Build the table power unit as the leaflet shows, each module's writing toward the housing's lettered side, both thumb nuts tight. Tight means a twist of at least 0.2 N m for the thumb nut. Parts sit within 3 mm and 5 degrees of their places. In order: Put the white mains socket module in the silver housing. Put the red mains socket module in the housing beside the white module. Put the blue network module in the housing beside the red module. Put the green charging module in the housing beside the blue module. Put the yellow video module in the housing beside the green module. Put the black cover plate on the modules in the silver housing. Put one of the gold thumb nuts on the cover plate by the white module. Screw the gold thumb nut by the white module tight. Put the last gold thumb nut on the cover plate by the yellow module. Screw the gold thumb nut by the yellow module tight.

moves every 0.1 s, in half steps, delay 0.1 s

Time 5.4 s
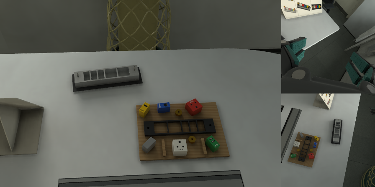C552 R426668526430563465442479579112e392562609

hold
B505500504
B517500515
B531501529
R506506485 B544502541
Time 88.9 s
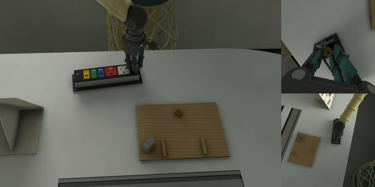C552 R499724461500600500435500424022e408600503

R501498502498612501500
R501498502498612501500
R501498502500614500500
R501498502500614500500
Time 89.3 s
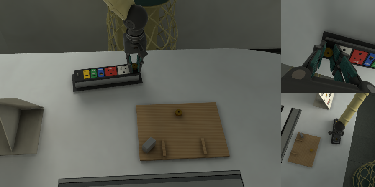C552 R499724461500600500400500498022e419590506

R501496502498612501500e576444523
R501496502498612501500
R501496502500612500500e588448526
R501496502500610500500
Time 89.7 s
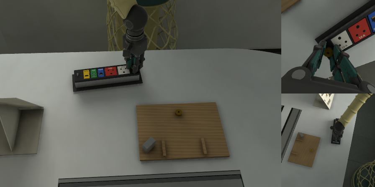C552 R499724461500600500432500573022e433579510

R501496502498602501500
R501496502498584501500
R501496502498546501500
hold
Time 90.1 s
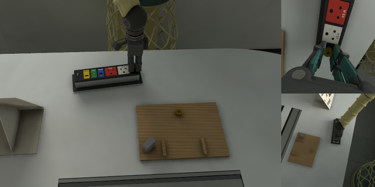C552 R499724461501600500499500600022e450571515

hold
hold
hold
hold
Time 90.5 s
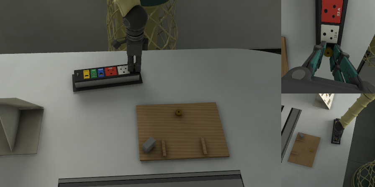C552 R499724461500600500505500600022e452570516

R501494502
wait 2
R501494502500484500515
R501494502500466500510
R500496503500440500500
R500500503498416501500
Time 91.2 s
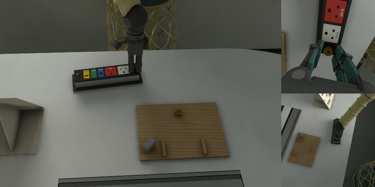C552 R499723461500600500493500600035e448571515

R500502500500400503500
R500502500501392502500
R500500500500390500500
R500500500500390500500e427550481
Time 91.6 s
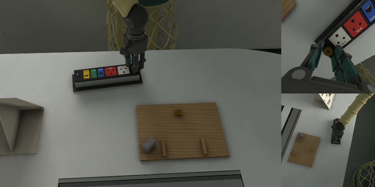C552 R499723461499600500430500571032e433579511

R501500502500390500500
R503500500501390502500
R501500502501388502500
R500500500500390500500
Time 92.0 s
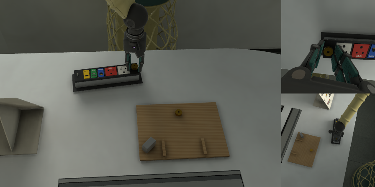C552 R499723461499600500401499486032e415593505

R500500500500390500500
R501500502500390500500
R501500502501390502500
R501500502501392502500
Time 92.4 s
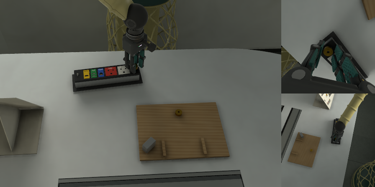C552 R499723461500600500434500424032e407601503

R501500502500394500500
R500500500500394500500
R500500500500392500500
R503500500501394502500
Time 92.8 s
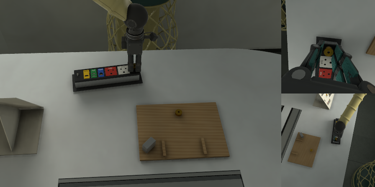C552 R499723461500600500509500400032e401609501

R503500500501394502500
R503500500500394500500
R501500502500394500500
R498500501500394500500
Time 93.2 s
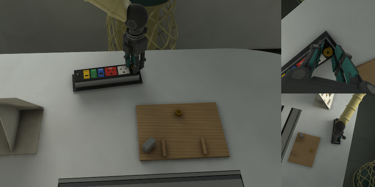C552 R499723461500600500583500444032e396617500

R501500502501394502500
R503500500501394502500
R503500500500394500500
R500500500500394500500
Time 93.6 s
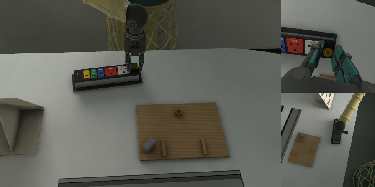C552 R499723461500600500598500519032e394622499

R498498501500396500500
R501500502500402500500
R503500500500422500500
R501500502498458501500
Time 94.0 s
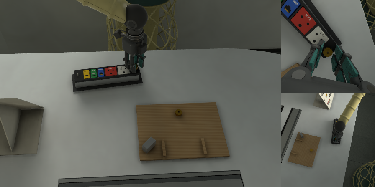C552 R499723461500600500565500576032e393625498

R501500502
R501498502500498500500
hold
hold
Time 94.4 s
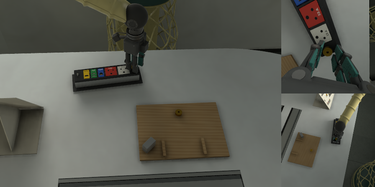C552 R499723461500600500549500587032e392626498

hold
hold
R500502500
R500504500
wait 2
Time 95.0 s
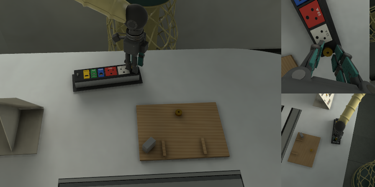C552 R499724461500600500550500587032e392626498

hold
R503498500500516500480
R503498500500536500500
R501500502500560500500
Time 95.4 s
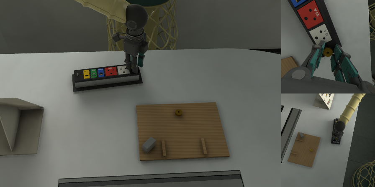C552 R499724461500600500557500582023e392626498

R501500502500582500500
R501500502500596500500
R501500502500604500500
R501500502500606500500
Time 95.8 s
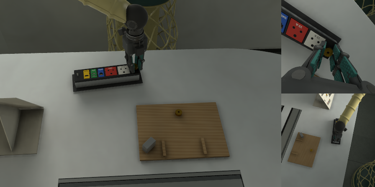C552 R499724461500600500594500534022e394623498

R501500502500606500500
R501500502499608498500
R501500502499606498500
R501500502500606500500
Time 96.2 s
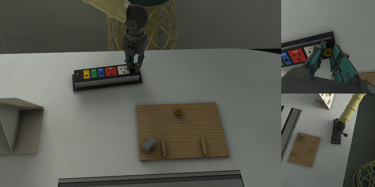C552 R499724461500600500590500456022e396618499

R501500502500606500500
R501500502499606498500
R501498502499606498500
R501498502499608498500
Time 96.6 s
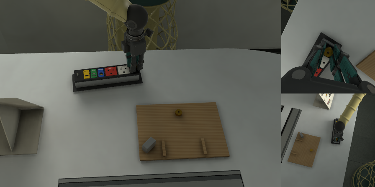C552 R499724461500600500523500403022e401611501

R501498502499608498500
R501498502500606500500
R501498502500606500500
R501498502500608500500
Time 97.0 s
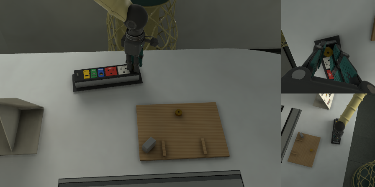C552 R499724461500600500456500410022e404605502

R501498502500610500500
R501498502500610500500e543450513
R501498502500612500500
R501498502500612500500
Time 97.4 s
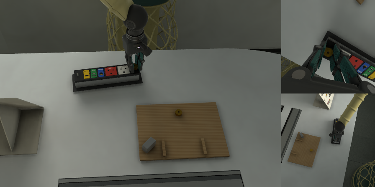C552 R499724461500600500404500471022e412596504

R501498502500610500500
R501498502500612500500
R501498502500612500500e573444522
R501498502498610501500
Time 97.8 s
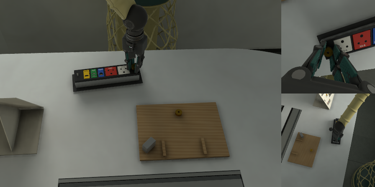C552 R499724461501600501414500551022e423586507

R501498502498612501500
R501498502500610500500
R501498502500600500500
R501498502500578503500
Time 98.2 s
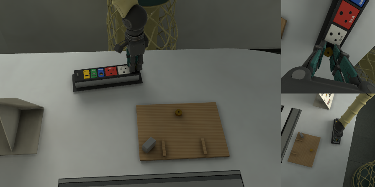C552 R499724461501600500478500598022e439575512

R501498502500542503500
hold
R500498500500500500500
hold
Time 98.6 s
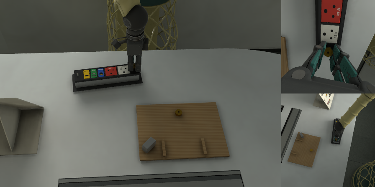C552 R499724461500600500506500600022e449571515

R500498500500492500514
R501498502500478500510
R501498502500458500500
R500500500500432500500
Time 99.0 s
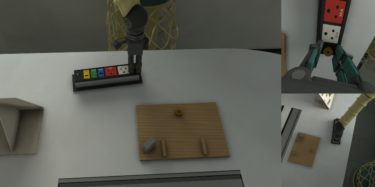C552 R499724461500600500490500599032e445573514

R500500500501412502500
R500500500501398502500
R500500500500390500500e423546479
R500500500500388500500
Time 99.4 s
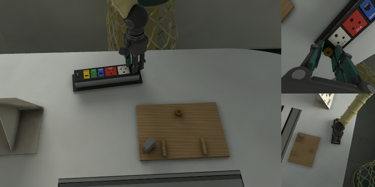C552 R499724461500600500433500574032e433579510

R501500502500388500500
R501500502500388500500
R500500500500388500500
R500500500500388500500
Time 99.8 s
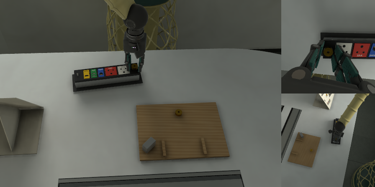C552 R499724461500600500400500500032e418590506

R501500502501388502500
R501500502501390502500
R503500500500392500500
R501500502500394500500
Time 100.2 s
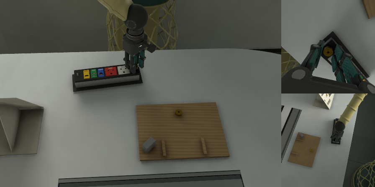C552 R499724461500600500440500420032e406603502

R501500502500394500500
R500500500500392500500
R500500500501394502500
R501500502501394502500
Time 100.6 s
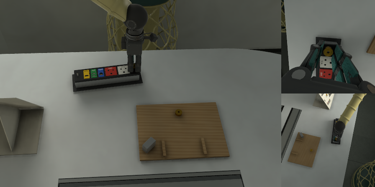C552 R499724461500600500506500400032e401609501

R503500500500392500500
R501500502500392500500
R500500500500394500500
R501500502500392500500
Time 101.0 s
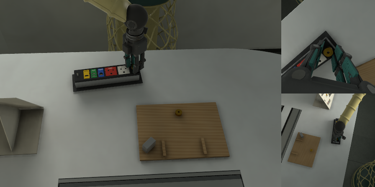C552 R499724461500600500575500434032e397616500

R501500502500392500500
R503500500500394500500
R500500500500396503500
R501500502500398503500
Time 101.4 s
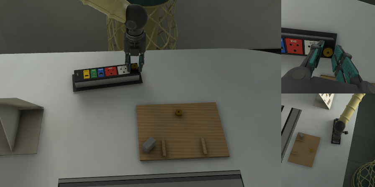C552 R499724461500600500600500507032e394621499

R503500500500398500500
R501500502500400500500
R500500500500404500500
R500498500500422500500
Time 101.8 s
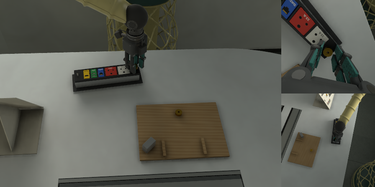C552 R499724461500600500568500573032e393625498

R501500502500456500500
hold
hold
R501498502500516500480
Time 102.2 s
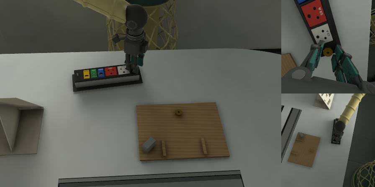C552 R499724461500600500545500589032e392627498

R500500500500536500500
R500500500500562500500
R501500502500582500500
R501500502500596500500
